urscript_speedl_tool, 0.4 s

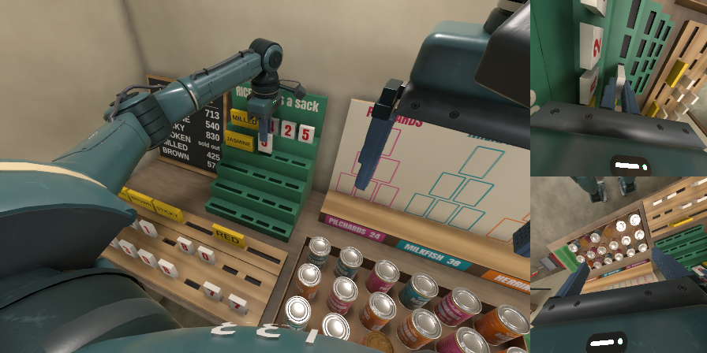R 144 152 133, 0 100 0, -83 0 56, 110. L 0 378 574, 0 100 0, -42 0 -91, 11. Base. Head 34 43. Camera 623, 0 68 73, 100 0 0

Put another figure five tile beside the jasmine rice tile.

speedl(in_tool([0.000, 0.000, 0.000, 0.00, 0.00, 0.00]), a=5) # right
rq_move(0) # right
speedl(in_tool([0.001, 0.002, 0.020, 0.00, 0.00, 0.00]), a=5) # left
rq_move(241) # left
set_base([0.000, 0.000, 0.000])
set_head([0.00, 0.00])
